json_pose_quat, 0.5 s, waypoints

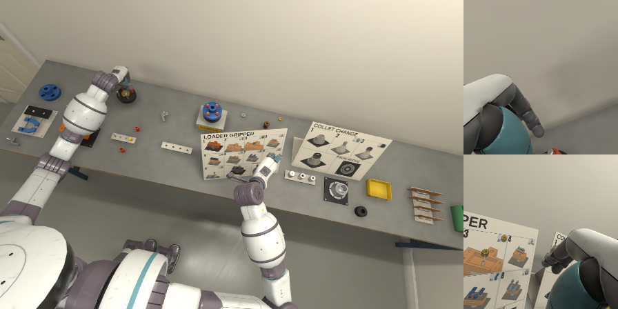R 568 -517 246, 30 -17 -94, 81 -48 35, 119, tips 21 -14 152, 30 130 154, 6 130 155. L 913 291 119, 16 6 -98, -95 -25 -17, 14, tips 22 -34 153, 23 -82 155, 9 -54 92. Base. Camera 231 -329 1169, 37 -3 -93, 20 -97 11
{"right": {"position": [0.568, -0.517, 0.246], "rotation": [0.151, 0.855, 0.489, 0.091], "gripper": 0.119, "thumb": [0.021, -0.014, 0.152], "index": [0.030, 0.130, 0.154], "middle": [0.006, 0.130, 0.155]}, "left": {"position": [0.913, 0.291, 0.119], "rotation": [0.074, -0.790, 0.607, -0.045], "gripper": 0.014, "thumb": [0.022, -0.034, 0.153], "index": [0.023, -0.082, 0.155], "middle": [0.009, -0.054, 0.092]}, "base": [0.000, 0.000, 0.000]}

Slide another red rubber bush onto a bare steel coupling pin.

{"right": {"position": [0.568, -0.517, 0.245], "rotation": [0.147, 0.854, 0.491, 0.093], "thumb": [0.021, -0.013, 0.152]}, "left": {"position": [0.913, 0.290, 0.142], "rotation": [0.073, -0.790, 0.607, -0.044], "thumb": [0.022, -0.035, 0.153], "index": [0.022, -0.082, 0.155]}}
